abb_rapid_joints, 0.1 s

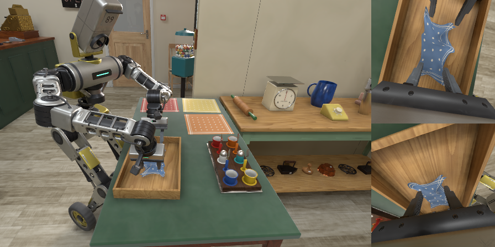R joints 89 35 -97 56 118 -86 -97, 540 -216 50, -18 37 -91, -90 -44 1, 53. L joints 63 3 -63 84 55 -87 7, 476 -99 50, 19 -33 -92, -87 -49 0, 48. Torso joints 289. Base. Camera 907 -696 543, -38 80 -46, 89 45 4
T_ROB_R: MoveAbsJ [88.8,35.1,-97.3,56.3,117.9,-85.7,-97.2], vmax, fine, tool0;
T_ROB_R: g_MoveTo 53.0;
T_ROB_L: MoveAbsJ [63.1,2.9,-62.7,83.6,55.2,-87.4,7.5], vmax, fine, tool0;
T_ROB_L: g_MoveTo 48.4;
Set_torso [289.4];
Set_base [0.0,0.0,0.0];

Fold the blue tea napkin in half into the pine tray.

T_ROB_R: MoveAbsJ [88.4,33.9,-97.2,54.8,117.6,-85.7,-98.2], vmax, fine, tool0;
T_ROB_R: g_MoveTo 49.5;
T_ROB_L: MoveAbsJ [63.5,-0.2,-62.9,79.2,53.2,-85.2,8.8], vmax, fine, tool0;
T_ROB_L: g_MoveTo 43.4;
Set_base [-0.2,0.0,0.0];
